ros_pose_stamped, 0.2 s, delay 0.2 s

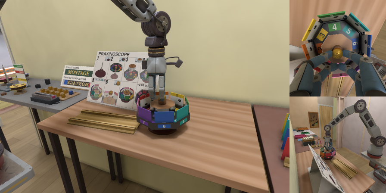R 771 -283 137, 0 0 -100, -92 -39 0, 21, tips 18 -19 146, 18 18 147, -18 7 143, -18 -6 143. Base. Camera 228 -565 380, 79 49 -37, 51 -86 -5
pose: {position: {x: 0.7715, y: -0.2832, z: 0.1370}, orientation: {x: 0.832, y: -0.554, z: 0.001, w: 0.002}}
gripper: {position: 0.0212}
thumb: {thumb_x: 0.0183, thumb_y: -0.0191, thumb_z: 0.1465}
index: {index_x: 0.0184, index_y: 0.0180, index_z: 0.1466}
middle: {middle_x: -0.0184, middle_y: 0.0071, middle_z: 0.1426}
ring: {ring_x: -0.0184, ring_y: -0.0061, ring_z: 0.1427}
base: {forward: 0.0000, left: 0.0000, turn_left: 0.000}

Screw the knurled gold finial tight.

pose: {position: {x: 0.7761, y: -0.2816, z: 0.1376}, orientation: {x: 0.752, y: -0.659, z: 0.005, w: 0.002}}
gripper: {position: 0.0236}
thumb: {thumb_x: 0.0183, thumb_y: -0.0199, thumb_z: 0.1464}
index: {index_x: 0.0184, index_y: 0.0190, index_z: 0.1466}
middle: {middle_x: -0.0184, middle_y: 0.0080, middle_z: 0.1425}
ring: {ring_x: -0.0184, ring_y: -0.0071, ring_z: 0.1426}
base: {forward: 0.0000, left: 0.0001, turn_left: 0.000}
